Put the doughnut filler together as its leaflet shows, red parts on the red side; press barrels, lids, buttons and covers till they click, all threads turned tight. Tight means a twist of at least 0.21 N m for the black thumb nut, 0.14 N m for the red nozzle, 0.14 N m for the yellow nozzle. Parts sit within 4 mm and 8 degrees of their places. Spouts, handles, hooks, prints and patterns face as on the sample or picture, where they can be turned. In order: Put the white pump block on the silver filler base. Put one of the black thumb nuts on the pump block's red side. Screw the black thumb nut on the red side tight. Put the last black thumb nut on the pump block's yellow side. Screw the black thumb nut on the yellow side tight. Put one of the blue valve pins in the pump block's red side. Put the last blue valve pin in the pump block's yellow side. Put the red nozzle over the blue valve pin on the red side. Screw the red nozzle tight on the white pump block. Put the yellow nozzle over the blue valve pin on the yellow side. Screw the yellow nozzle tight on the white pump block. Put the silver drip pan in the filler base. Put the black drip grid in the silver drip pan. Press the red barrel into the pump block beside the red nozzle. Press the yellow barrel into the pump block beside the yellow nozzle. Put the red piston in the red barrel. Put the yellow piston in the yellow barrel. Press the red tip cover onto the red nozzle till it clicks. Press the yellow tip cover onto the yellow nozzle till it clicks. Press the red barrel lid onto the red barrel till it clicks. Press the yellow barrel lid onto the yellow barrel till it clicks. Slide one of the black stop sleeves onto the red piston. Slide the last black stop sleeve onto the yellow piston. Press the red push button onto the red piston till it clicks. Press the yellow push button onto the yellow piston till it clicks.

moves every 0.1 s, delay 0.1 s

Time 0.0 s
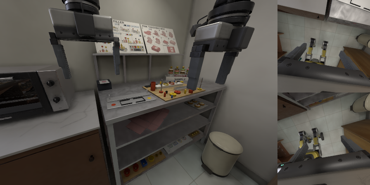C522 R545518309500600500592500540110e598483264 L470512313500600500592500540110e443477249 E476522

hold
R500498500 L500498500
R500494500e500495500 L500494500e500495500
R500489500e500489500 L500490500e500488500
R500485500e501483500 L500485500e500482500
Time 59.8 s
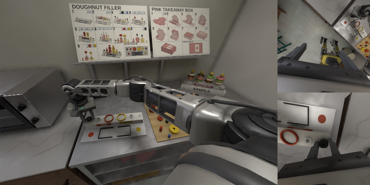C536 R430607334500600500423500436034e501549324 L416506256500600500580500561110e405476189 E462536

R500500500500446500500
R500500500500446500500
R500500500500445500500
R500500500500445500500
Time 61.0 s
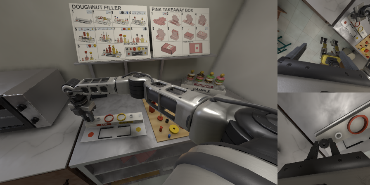C536 R430607334500600500600500502034e501545325 L416506256500600500580500561110e405476189 E462536

R500500500500445500500
R500500500500446500500
R500500500500448500500
R500500500500458500500
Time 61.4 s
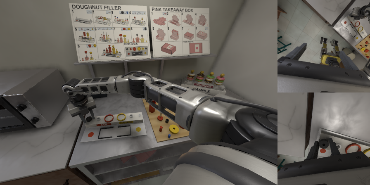C536 R430607334499600500568500574034e501544326 L416506256500600500580500561110e405476189 E462536

R500500500500471499500
R500500500500485499500
R500500500500495500500
hold
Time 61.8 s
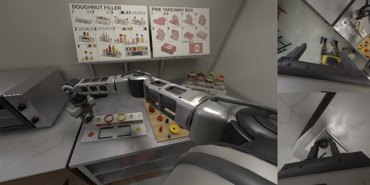C536 R430607334500600500545500589034e501544326 L416506256500600500580500561110e405476189 E462536

R500500500500500500466
R500500500
hold
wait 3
R500500500501520500500
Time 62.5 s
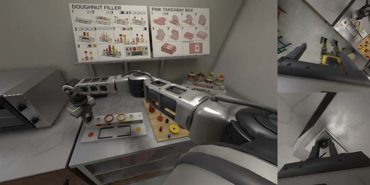C536 R430607334500600500545500589027e501544326 L416506256500600500580500561110e405476189 E462536

R500500500500540500500
R500500500500549500500
R500500500500552500500
R500500500500554500500e500505499
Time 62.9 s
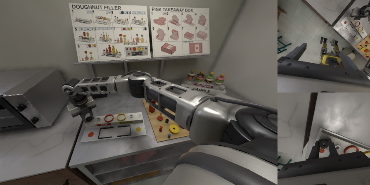C536 R430607334500600500587500550027e501545326 L416506256500600500580500561110e405476189 E462536

R500500500500555500500
R500500500500555500500
R500500500500555500500
R499500500500555500500
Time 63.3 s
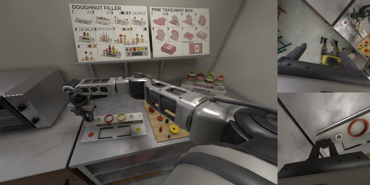C536 R430608334500600500595500470027e501547325 L416506256500600500580500561110e405476189 E462536

R499500500500555500500
R499500500500554500500
R499500500500554500500
R499500500500555500500
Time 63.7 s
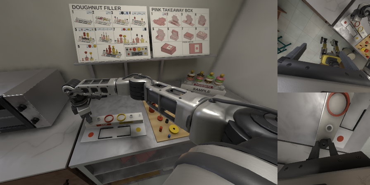C536 R430608334500600500543500410027e501548325 L416506256500600500580500561110e405476189 E462536

R499500500500555500500
R499500501500555500500
R499500501500554500500
R499500501500554501500
